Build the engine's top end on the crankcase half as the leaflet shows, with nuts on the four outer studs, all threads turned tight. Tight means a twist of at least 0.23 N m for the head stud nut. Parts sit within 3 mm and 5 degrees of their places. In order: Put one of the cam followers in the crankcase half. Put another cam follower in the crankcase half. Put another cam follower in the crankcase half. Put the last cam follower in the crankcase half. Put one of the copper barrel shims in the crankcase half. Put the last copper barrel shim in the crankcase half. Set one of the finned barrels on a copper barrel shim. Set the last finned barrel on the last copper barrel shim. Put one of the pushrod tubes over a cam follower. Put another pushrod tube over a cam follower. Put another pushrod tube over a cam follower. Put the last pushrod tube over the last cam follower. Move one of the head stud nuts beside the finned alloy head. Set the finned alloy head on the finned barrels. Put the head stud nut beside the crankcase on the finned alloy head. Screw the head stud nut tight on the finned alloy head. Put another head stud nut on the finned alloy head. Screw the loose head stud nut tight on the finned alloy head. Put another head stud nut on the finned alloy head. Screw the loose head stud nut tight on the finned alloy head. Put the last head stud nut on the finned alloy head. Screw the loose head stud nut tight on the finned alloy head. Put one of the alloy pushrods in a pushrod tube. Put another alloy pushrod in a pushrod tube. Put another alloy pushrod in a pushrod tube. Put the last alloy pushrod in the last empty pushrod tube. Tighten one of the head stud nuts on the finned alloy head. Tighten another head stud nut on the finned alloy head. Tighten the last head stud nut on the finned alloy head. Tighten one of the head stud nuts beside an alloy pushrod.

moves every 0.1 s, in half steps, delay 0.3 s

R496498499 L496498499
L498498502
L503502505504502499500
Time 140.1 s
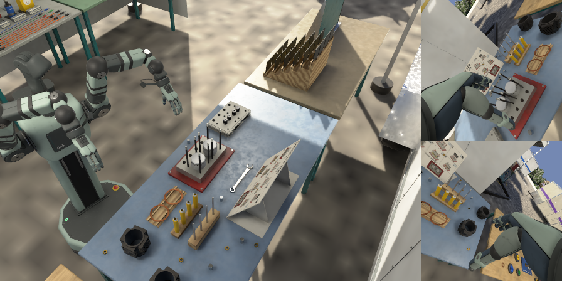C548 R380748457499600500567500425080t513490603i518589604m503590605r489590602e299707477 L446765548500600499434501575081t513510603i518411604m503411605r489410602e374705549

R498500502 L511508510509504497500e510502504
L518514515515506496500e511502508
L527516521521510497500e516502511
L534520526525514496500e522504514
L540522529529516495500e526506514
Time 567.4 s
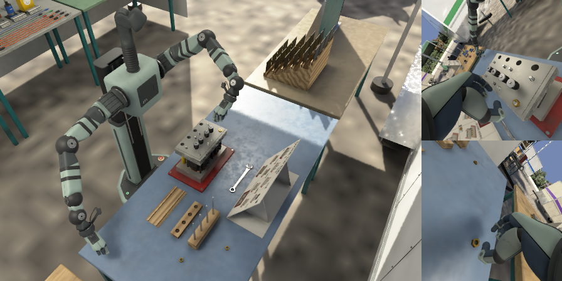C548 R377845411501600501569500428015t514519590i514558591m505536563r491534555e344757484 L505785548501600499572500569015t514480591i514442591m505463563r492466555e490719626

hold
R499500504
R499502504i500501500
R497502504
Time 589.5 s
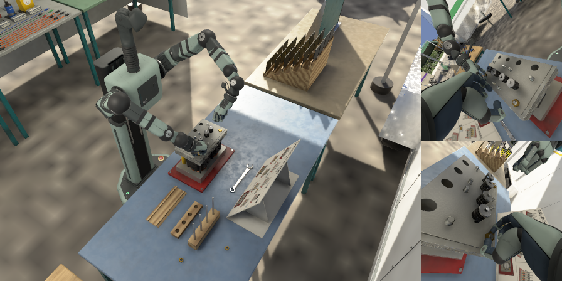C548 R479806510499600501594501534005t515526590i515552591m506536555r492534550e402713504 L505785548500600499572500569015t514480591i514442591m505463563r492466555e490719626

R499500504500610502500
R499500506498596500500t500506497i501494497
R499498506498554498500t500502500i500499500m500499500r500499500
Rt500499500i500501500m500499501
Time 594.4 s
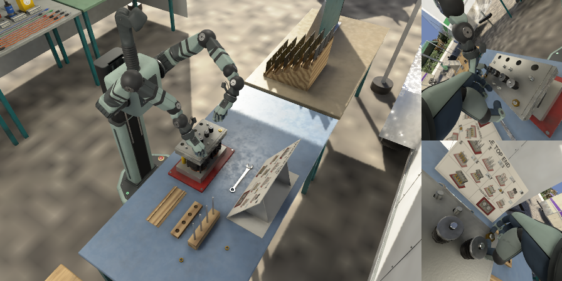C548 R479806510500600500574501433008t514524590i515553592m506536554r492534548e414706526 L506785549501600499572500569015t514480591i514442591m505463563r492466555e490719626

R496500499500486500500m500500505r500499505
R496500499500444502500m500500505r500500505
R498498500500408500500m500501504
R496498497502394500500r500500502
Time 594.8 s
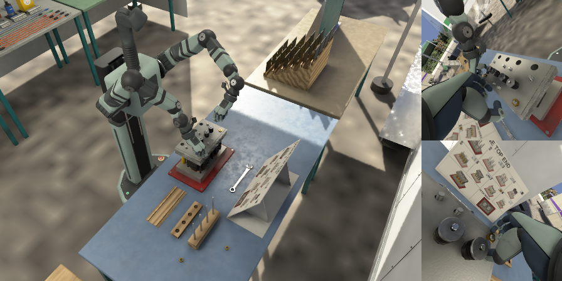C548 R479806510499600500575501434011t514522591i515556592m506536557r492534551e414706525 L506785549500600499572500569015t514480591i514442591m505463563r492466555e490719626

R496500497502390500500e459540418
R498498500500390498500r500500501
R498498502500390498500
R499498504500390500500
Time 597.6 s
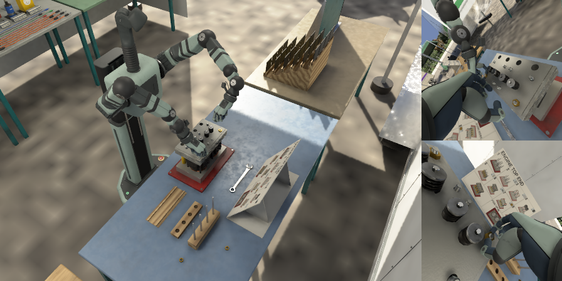C548 R479806510499600501583501444006t514526590i515552592m506538553r492535547e412706523 L505785549501600499572500569015t514480591i514442591m505463563r492466555e490719626

Rt500499500i500501500
Rt500498500i500501500
Rt500497500i500502499
hold
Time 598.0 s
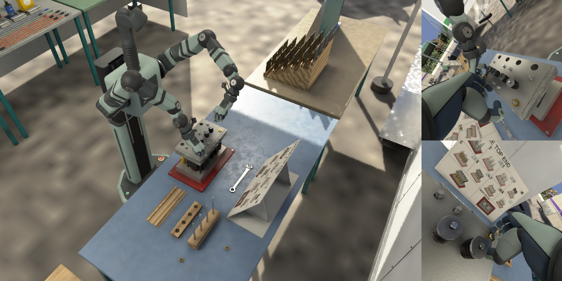C548 R479806510500600500574501432007t514525590i515553592m506537554r492534549e414706526 L505785549501600499572500569015t514480591i514442591m505463563r492466555e490719626

Rt500499500i500502500m500500503r500500502
Rm500500505r500500504
Rm500500505r500500505
Rm499500505r500500504
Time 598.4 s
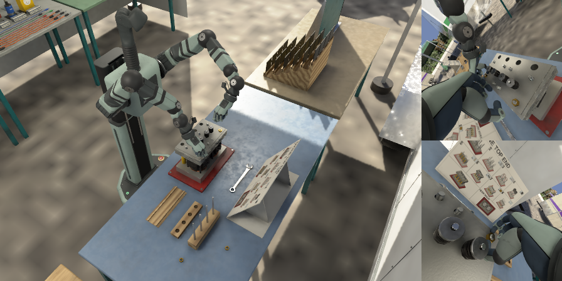C548 R479806510500600500574500433011t514522590i515555591m506537554r492534549e414706526 L506785549500600499572500569015t514480591i514442591m505463563r492466555e490719626

Rr500500503
hold
Rm500500501
R498500500500488500500
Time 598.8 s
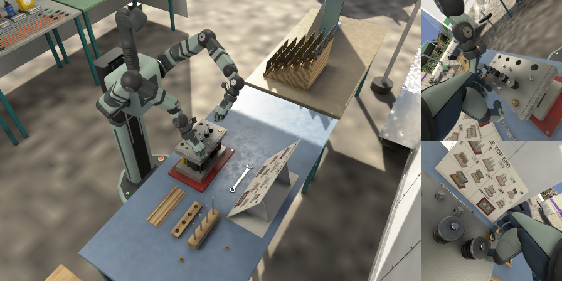C548 R479806510500600500574500433011t514522590i515556592m505537560r492534554e414706526 L506785549500600499572500569015t514480591i514442591m505463563r492466555e490719626

R498500500500448502500t501500500
R496498499502410502500m500500501
R494498497502394500500
R496500497500390498500
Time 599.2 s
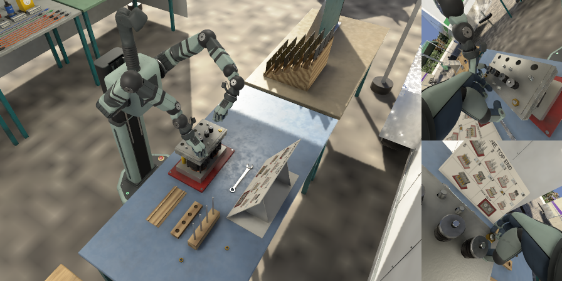C548 R479806510499600500585501447011t514522590i515556592m505537562r492534555e411706521 L506785549500600499572500569015t514480591i514442591m505463563r492466555e490719626

R498498500500390498500
R500498502500390500500
R499498504502390500500
R499500504502390500500
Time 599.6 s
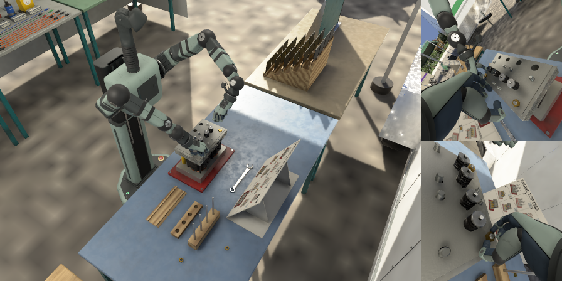C548 R479806510499600500597501526011t515522590i515556592m505536563r492534555e402712506 L505785548501600499572500569015t514480591i514442591m505463563r492466555e490719626

R498500502500392500500
R498500502500402500500t500502500i500497499
R498498502502442500500t500505500i500495500
R495498503502482500500i500495500
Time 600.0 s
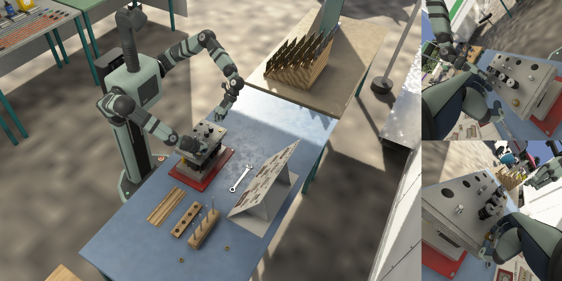C548 R479806510499600500545500589011t515522590i515556592m505537563r492534555e411723503 L506785549501600499572500569015t514480591i514442591m505463563r492466555e490719626

Ri501495500
Rt500498500i500499499
Rt501502498i501496497m500500499r500500499
Rt501507496i501492495m500500497r500500498
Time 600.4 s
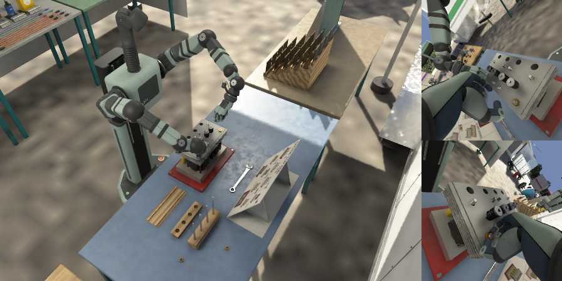C548 R479806510500600501521500598006t514525591i515552592m505536563r492534555e416727503 L506785549501600499572500569015t514480591i514442591m505463563r492466555e490719626

Rt501509496i501491496
R498498500498510500500m500500497r500500498
R498498500498552500500t501509497i502490496m500500497r500500498
R498498500500592500500r500500498e447458489
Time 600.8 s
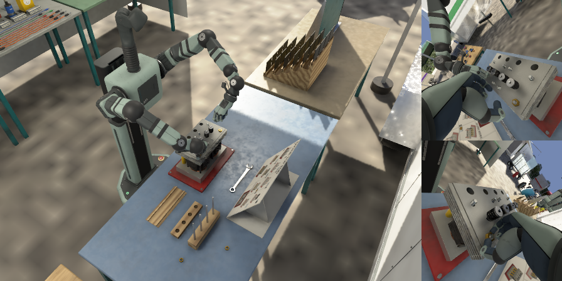C548 R479806510499600501521499598006t514526590i515552591m505537560r492534553e416727503 L506785549500600499572500569015t514480591i514442591m505463563r492466555e490719626

R498498500500606500500t501509496m500500497r500500498
R496500501500608500500
R496500501500608500500m500500497r500500498
R498500502500608500500
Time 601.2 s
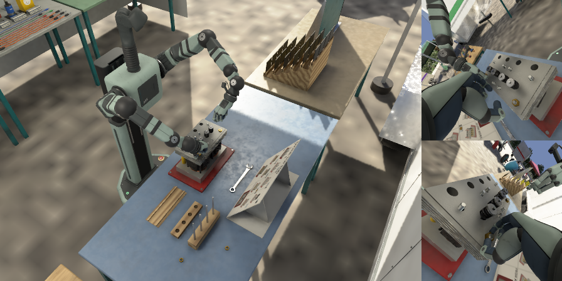C548 R479806510499600500571500570005t515526590i515551592m505537557r492534551e406719502 L505785549500600499572500569015t514480591i514442591m505463563r492466555e490719626

R497500504500610502500
R497500504500610502500m500501498r500501498
R497500504500608500500
R499500506498598500500t501506497i501493496m500500499r500500499
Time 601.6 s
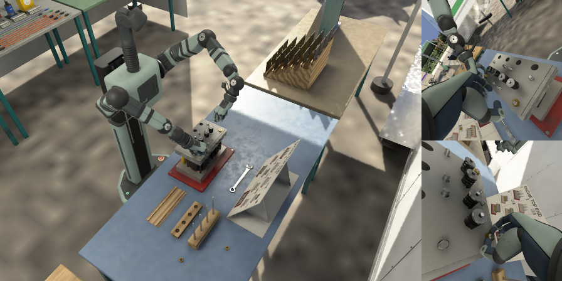C548 R479806510499600501600501494005t515526590i516551592m505537554r492534549e403710509 L505785549500600499572500569015t514480591i514442591m505463563r492466555e490719626

R499500506498560500500t500502499i500498499m500499501r500499501
Rt500499500i500501500
hold
Rt500499500i500501500
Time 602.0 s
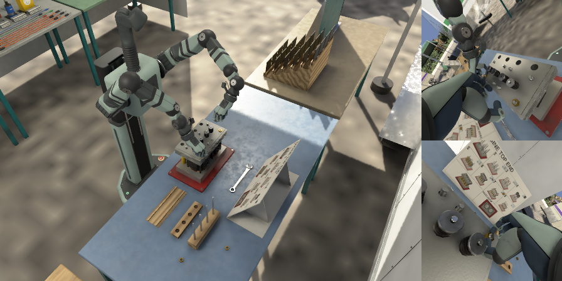C548 R479806510499600500574500433006t515526590i515552592m505537553r492534548e414706525 L506785549500600499572500569015t514480591i514442591m505463563r492466555e490719625

R500500502t500499500i500501500
Rt500496501i500503500
hold
Rt500498500i500503500m500500501r500500501
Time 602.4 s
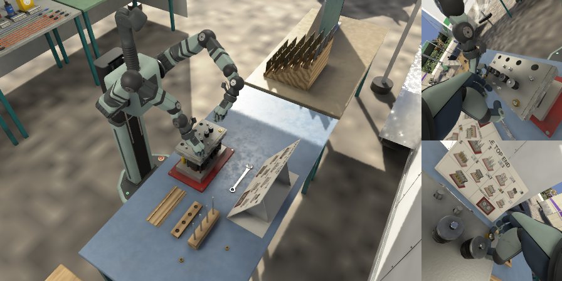C548 R479806510499600500574501432008t514524590i515553592m505536554r492533549e414706526 L505785549501600499572500569015t514480591i514442591m505463563r492466555e490719626

Rt500501500m500500502r500500502
R498500500500490500500t500502499m500500502
R498500502500452500500i499501500
R496498501502414500500i499501500
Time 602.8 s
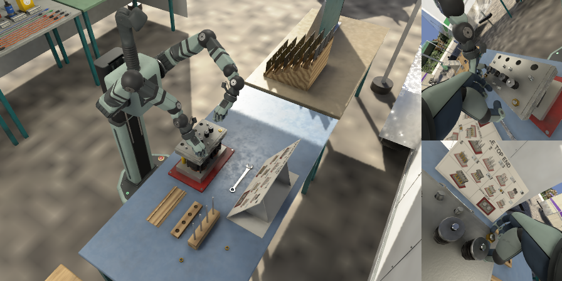C548 R479806510499600500574501433012t514522591i515556592m505536555r492533550e414706526 L506785549500600499572500569015t514480591i514442591m505463563r492466555e490719626

R494498497502396500500e440526407
R497500495500392500500m500500501
R498500498500390498500m500500503r500500502
R500498502500390498500i500499500m500500503r500500503
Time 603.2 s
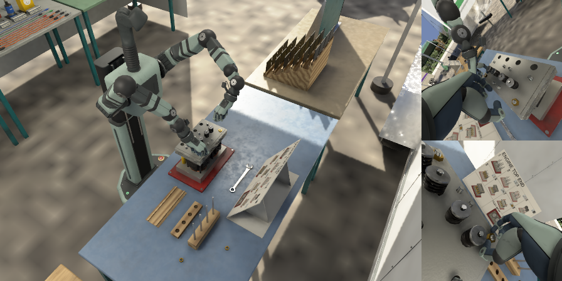C548 R479806511498600501598502482011t514523590i514557592m505536556r492533551e405708512 L506785549500600499572500569015t514480591i514442591m505463563r492466555e490719626

R499498504500390500500r500500502
R500500502500390500500m500500502r500500501
R500500502500392500500m500500502r500500501
R497498504500398500500i500498500m500500503r500500502
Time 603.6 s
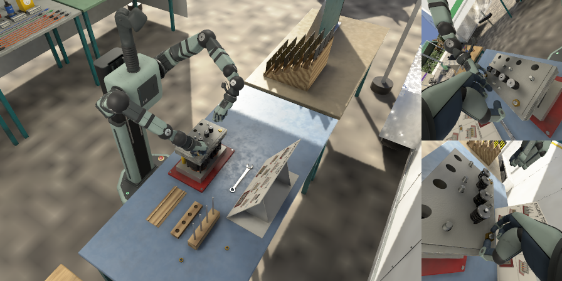C548 R479806510499600500579501561010t514523590i514556592m505536559r492533553e405717503 L505785548501600499572500569015t514480591i514442591m505463563r492466555e490719626

R495498503502438500500i501495500
R495500503502480502500
Ri501495500
R496498501t500502500i500499499
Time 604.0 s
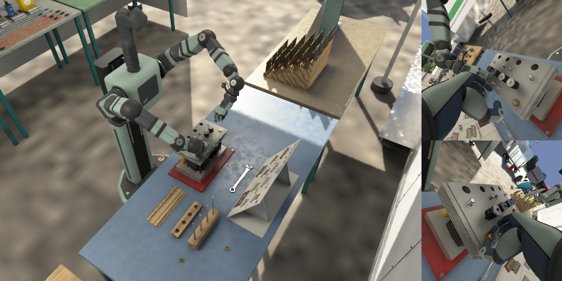C548 R480806510500600500522500597009t514523590i515554592m505536562r492533555e415727503 L506785548500600499572500569015t514480591i514442591m505463563r492466555e490719626

Rt500505499i500497498m500500499r500501499
Rt501508497i501493495m500500497r500500497
Rt501509497i501492496
R498498502498508500500t501509497i502491496m500500497r500500498
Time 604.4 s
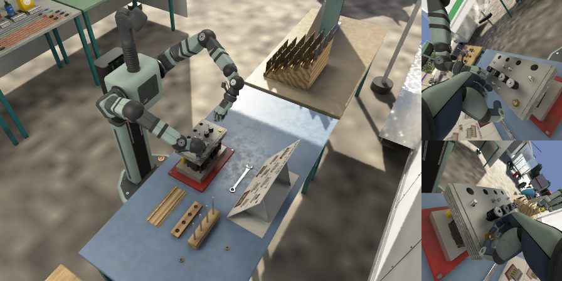C548 R479806510499600501521500598007t514525590i515552592m505536562r492534555e416727503 L505785549501600499572500569015t514480591i514442591m505463563r492466555e490719626

R498498500498546500500m500500497r500500498
R498498500500588500500i502490495r500500498
R496500501500606500500m500500497r500500498e442456492
R496500501500608500500r500500498
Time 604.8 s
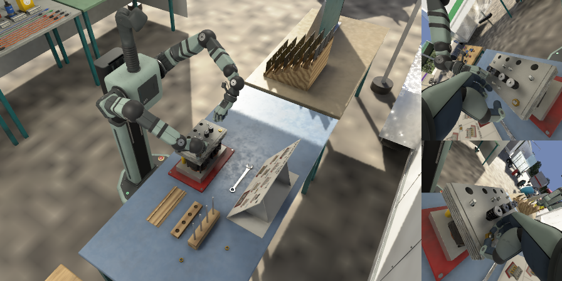C548 R479806510499600500536500593005t515526590i516551591m505536558r492534552e413724503 L506785549500600499572500569015t514480591i514442591m505463563r492466555e490719626

R498500502500608500500
R498500502498610500500t501509496m500500498r500501498
R497500504498610500500
R497500504500608500500
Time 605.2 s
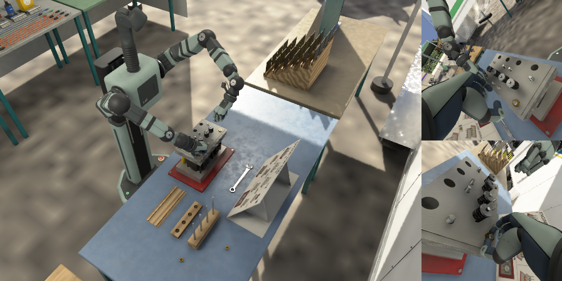C548 R479806510499600501593500537005t515526590i516551592m505536555r492534549e402714503 L505785549500600499572500569015t514480591i514442591m505463563r492466555e490719626

R497500504500606500500m500501499r500501499
R499500504500600500500t501507497i501492496
R499500504500564500500t500503499i500497499
R499500504500524500500t500499500i500501500m500499501r500499501
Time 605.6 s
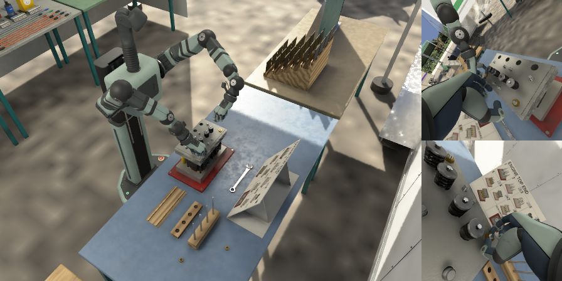C548 R479806510499600501590501457005t515526590i516552592m505537554r492535548e408707517 L506785549500600499572500569015t514480591i514442591m505463563r492466555e490719625

hold
Ri500501500
Rt500499500i500501500
Rt500497500i500503500
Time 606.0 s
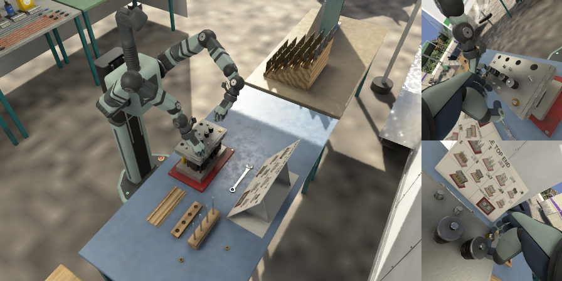C548 R479807510500600501574501432007t514525590i515553592m505536554r492535548e414707525 L506785549500600499572500569015t514480591i514442591m505463563r492466555e490719625

hold
hold
Rt500501500m500500501r500500501
R498498502500496500500i499501500
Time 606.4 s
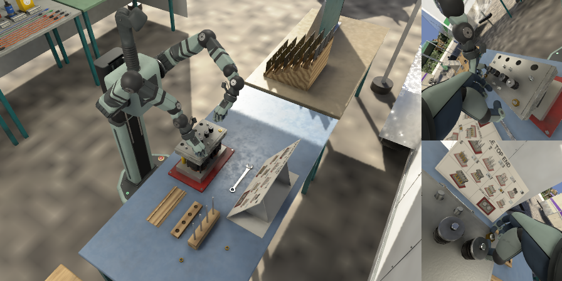C548 R479807510499600501574501433010t514523590i515555592m505536554r492534548e414707525 L506785549500600499572500569015t514480591i514442591m505463563r492466555e490719626

R498500502500460500500
R496500499500418500500m500500502r500500501
R494500497500398500500r500500502
R496500497500392500500m500500502
